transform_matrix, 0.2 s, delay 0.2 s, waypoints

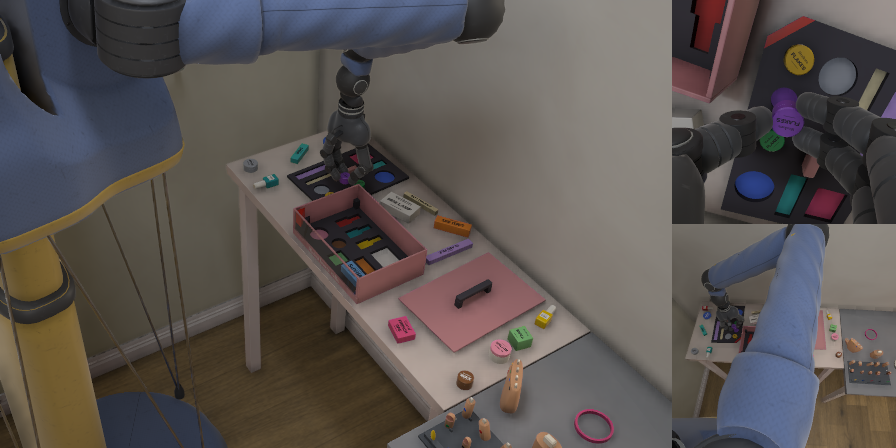R 672 -50 69, -1 -1 -100, -17 99 -1, 16, tips 0 -20 176, 15 19 177, -15 19 178. Camera -453 -1245 1325, 51 56 -65, 76 -65 4
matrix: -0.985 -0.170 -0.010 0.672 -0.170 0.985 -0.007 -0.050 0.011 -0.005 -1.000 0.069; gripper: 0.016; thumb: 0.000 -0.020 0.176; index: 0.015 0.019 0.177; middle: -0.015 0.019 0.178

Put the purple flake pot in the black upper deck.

matrix: -0.982 -0.188 0.000 0.673 -0.188 0.982 -0.001 -0.050 0.001 -0.001 -1.000 0.041; gripper: 0.002; thumb: 0.000 -0.012 0.173; index: 0.015 0.012 0.175; middle: -0.015 0.011 0.176
